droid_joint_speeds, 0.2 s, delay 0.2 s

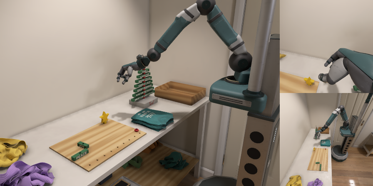R joints -29 30 111 -15 47, 597 336 1002, 13 58 -81, 99 -12 8, 17, tips 15 24 124, 15 69 125, 6 43 74. Torso joints 647. Base. Camera -277 1249 1371, 59 -73 -33, -78 -63 0

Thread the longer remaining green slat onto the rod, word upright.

[-0.30, 0.41, -0.30, -0.08, 0.10, 0.82, 0.000, 0.000, 0.000, 0.000, 0.000, 0.000, 0.000, 0.000, 0.000, 0.000, 0.000, 0.000, 0.00]
